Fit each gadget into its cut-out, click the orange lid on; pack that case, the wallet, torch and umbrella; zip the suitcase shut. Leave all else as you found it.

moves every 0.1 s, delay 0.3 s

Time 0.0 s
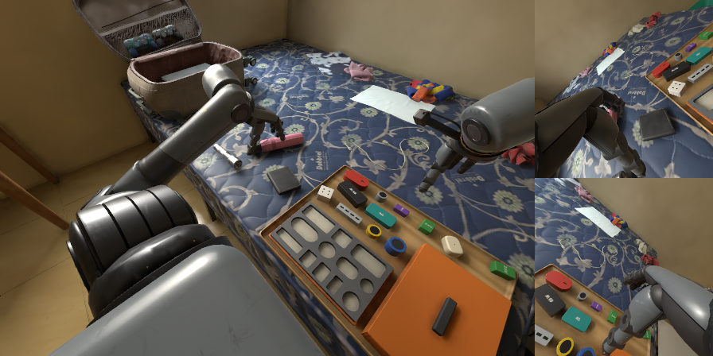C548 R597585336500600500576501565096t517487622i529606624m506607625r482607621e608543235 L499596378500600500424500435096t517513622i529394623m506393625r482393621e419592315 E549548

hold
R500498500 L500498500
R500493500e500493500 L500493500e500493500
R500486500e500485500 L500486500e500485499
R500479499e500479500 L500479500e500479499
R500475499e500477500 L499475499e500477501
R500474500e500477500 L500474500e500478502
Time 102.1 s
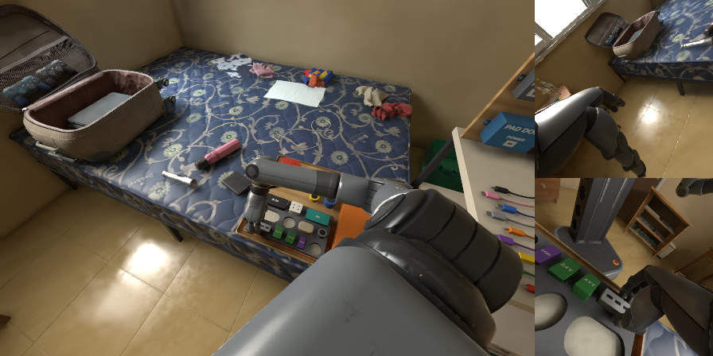C550 R493670343501600500463500407026t517524623i525567624m506567625r487542557e570598322 L358596240500600500562500422096t517513622i529394623m506393625r482393621e418592157 E462550

R503477507500502500500t500482500i502518500m500517500r500499506
R509480521500511500500t500482500i502518500m500517500r500499505
R515489536500522500500t500484500i502518500m500518499
R519496546500528500500t500486499i501515499m500517500r500500502
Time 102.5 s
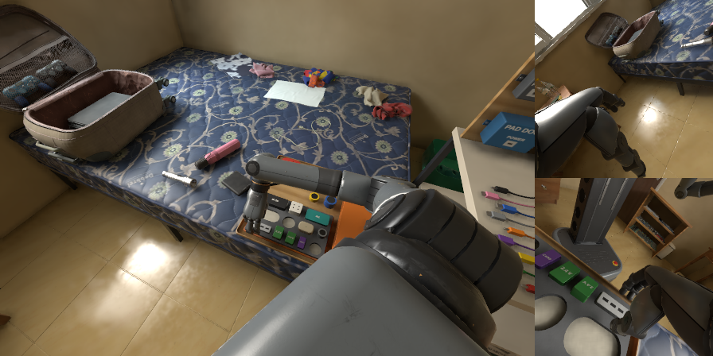C550 R494665344501600500463500407052t517513624i527581624m506581625r487540562e571597323 L358596240500600500562500422096t517513622i529394623m506393625r482393621e418592157 E462550

R521499550500529501500t500489499i501509499
R521500551500528501500
R521500550501528500500
R521500550501529500500
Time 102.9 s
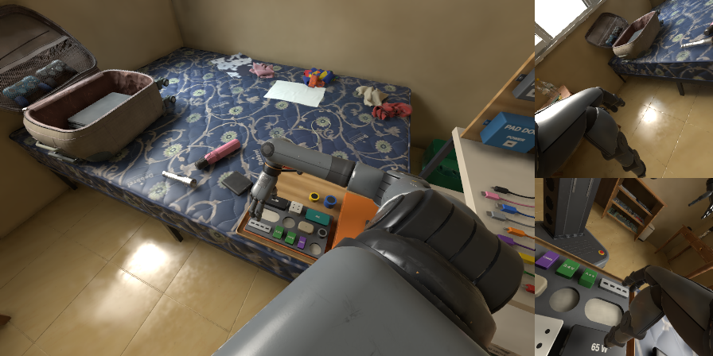C550 R501661363500600499430500428096t517491623i529605624m506605625r487540566e576593323 L358596240500600500562500422096t517513622i529394623m506393625r482393621e418592157 E462550

R522500550501528500500
R521500550501528500500
R520499550501529500500
R521499550501529500500
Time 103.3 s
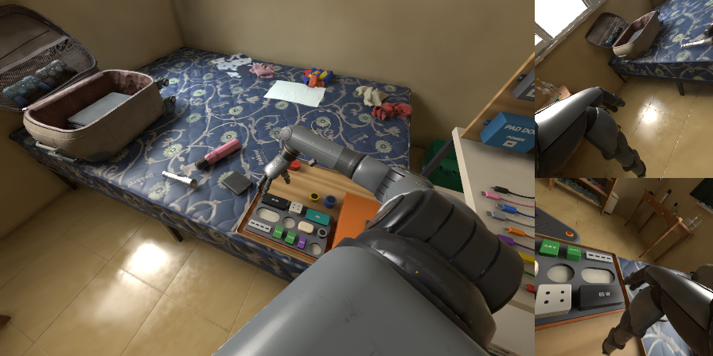C550 R511661385500600499407500464096t517488622i529605624m506606625r487540567e576592324 L358596240500600500562500422096t517513622i529394623m506393625r482393621e418592157 E462550

R521500551501528499500
R520500550501528499500
R519501547501527500500
R514504536501521500500
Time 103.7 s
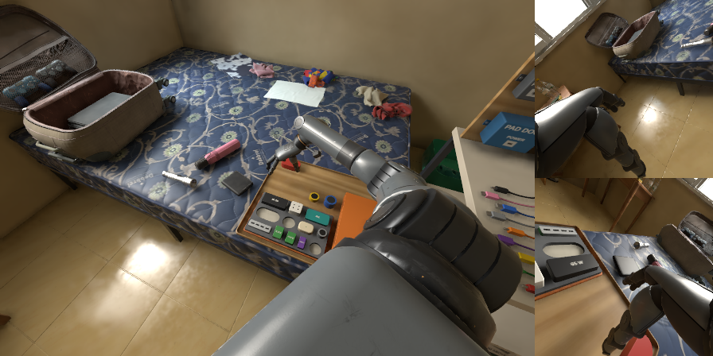C550 R520661407500600499400500507096t517488622i529605624m506606625r487540567e571590328 L358596240500600500562500422096t517513622i529394623m506393625r482393621e418592157 E462550

R508506523501513499500
R504505511501506499500
hold
hold
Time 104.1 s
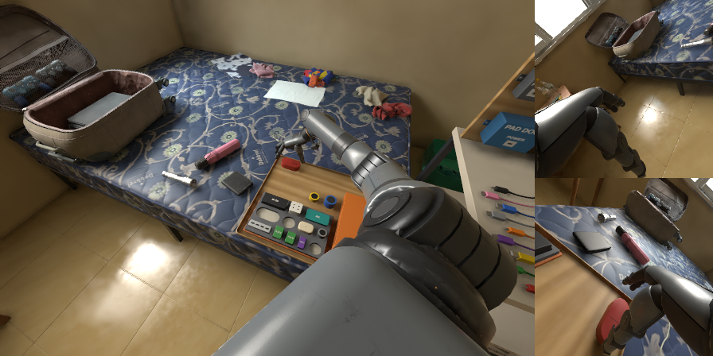C550 R527662423499600499407500538096t517488622i529605624m506606625r487540567e562588334 L358596240500600500562500422096t517513622i529394623m506393625r482393621e418592157 E462550

hold
hold
R501509501
R503517501501499500500
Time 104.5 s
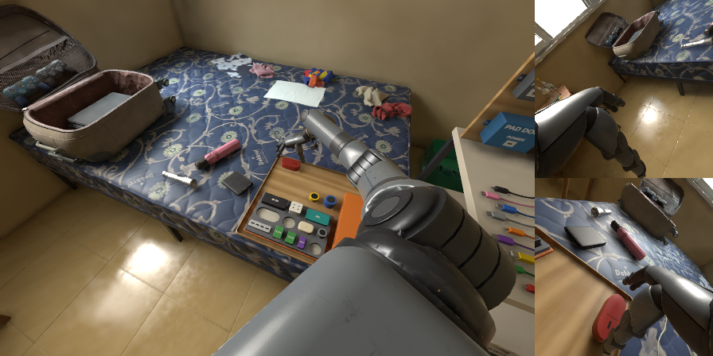C550 R527663424500600500408500539096t517488622i529605624m506606625r487540567e562588334 L358596240500600500562500422096t517513622i529394623m506393625r482393621e418592157 E462550

R501520500
R500517500
R499510500
hold
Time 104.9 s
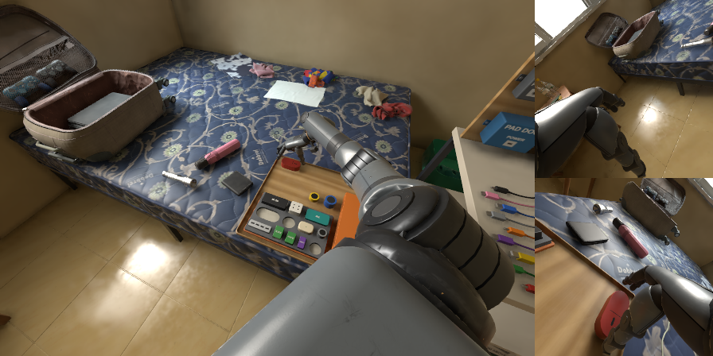C550 R528669424500600500408500538096t517488622i529605624m506606625r487540567e557588335 L358596240500600500562500422096t517513622i529394623m506393625r482393621e418592157 E462550

hold
hold
Rt500504501i500496501m500496500
hold
Ri500496501m500496500
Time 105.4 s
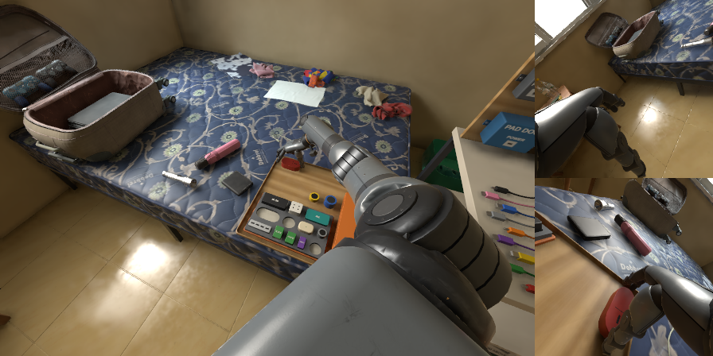C550 R527671424500600500408500538096t517488622i529605624m506606625r487540567e553588337 L358596240500600500562500422096t517513622i529394623m506393625r482393621e418592157 E462550

Rt500508501i500495500m500496500
R500500500m500496500
Ri500496500m500496500
R500500500t500501500i500500501m500501500
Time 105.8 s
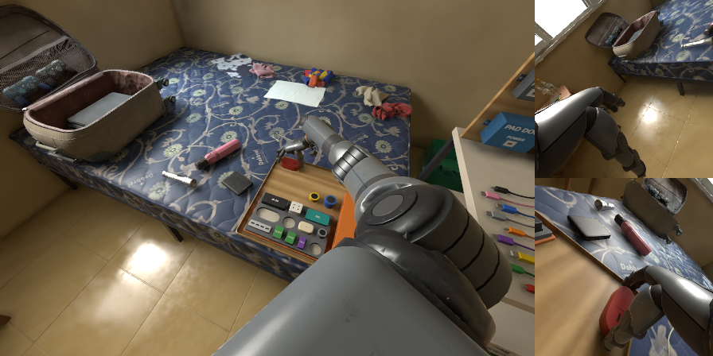C550 R527671424500600500408500538091t517493623i528600625m506602625r487540567e553588337 L358596240500600500562500422096t517513622i529394623m506393625r482393621e418592157 E462550

Rt500507501i500496501m500497500r500500499
Rt500515502i499492501m500493500r500500497
Rt501520502i499489501m500490500
R500493500r500500497
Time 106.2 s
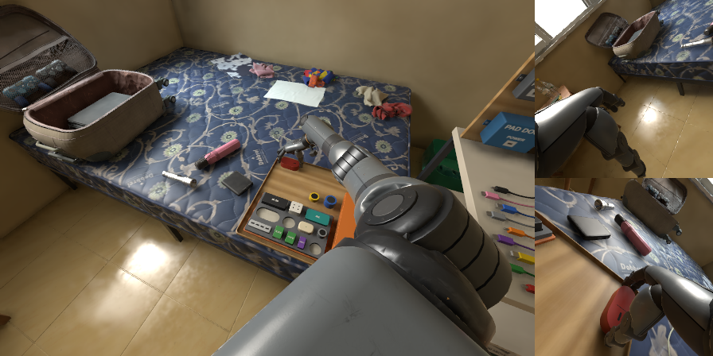C550 R528671424500600500408500538087t517496623i528599625m506600625r487540566e553588337 L358596240500600500562500422096t517513622i529394623m506393625r482393621e418592157 E462550

R500481500t501520501i499490501m500490500r500500497
R499474496r500500497
R496472488r500500497e538500485
R491479476e542501479
